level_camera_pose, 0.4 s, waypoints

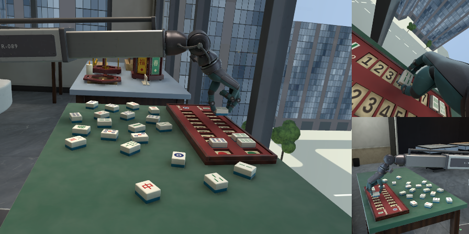R 174 236 956, 0 100 0, 98 0 22, 38, tips 16 18 122, 24 70 123, 7 70 123, -8 29 64, -17 31 56. Base. Camera 306, 2 28 96, 100 -9 0
R544559489500600500598500522038t500500500i500500500m500500500r500500500l500500500 B500500500

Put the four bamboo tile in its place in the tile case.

R544563489500600500598500521023t501512498i499494499m500493498r500499500l501500501
